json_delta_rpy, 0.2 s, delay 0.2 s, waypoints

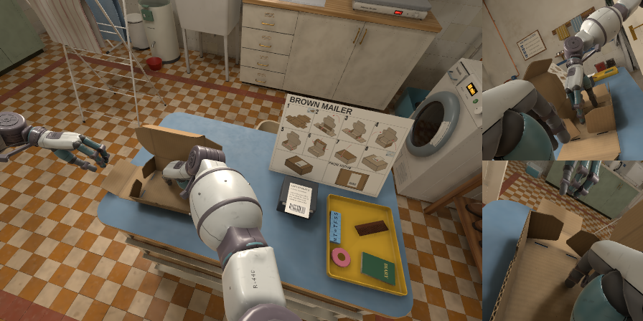R 786 -5 21, 0 0 -100, 26 97 0, 65, tips 21 0 153, 22 117 155, 8 54 93. L 754 287 89, 3 -53 -85, -36 79 -50, 29, tips 21 -32 154, 30 -81 155, 6 -81 155. Base. Camera 443 -298 730, 60 14 -79, 28 -96 5

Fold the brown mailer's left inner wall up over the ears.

{"right": {"position": {"x": -2.3, "y": -2.8, "z": -16.6}, "rotation": {"roll": -0.3, "pitch": 0.5, "yaw": 0.4}, "grip": 0.56, "thumb": {"thumb_x": 1.0, "thumb_y": -2.0, "thumb_z": 0.0}, "index": {"index_x": 0.0, "index_y": -0.9, "index_z": 0.0}, "middle": {"middle_x": 0.0, "middle_y": 0.0, "middle_z": 0.1}}, "left": {"position": {"x": -1.7, "y": 4.9, "z": -16.8}, "rotation": {"roll": 4.0, "pitch": -5.7, "yaw": -11.8}, "grip": 0.16, "thumb": {"thumb_x": 0.3, "thumb_y": -5.7, "thumb_z": -0.8}, "index": {"index_x": 0.0, "index_y": 2.8, "index_z": -0.7}, "middle": {"middle_x": 0.0, "middle_y": 2.0, "middle_z": -0.4}}, "base": {"forward": -0.2, "left": 0.0, "turn_left": 0.0}}
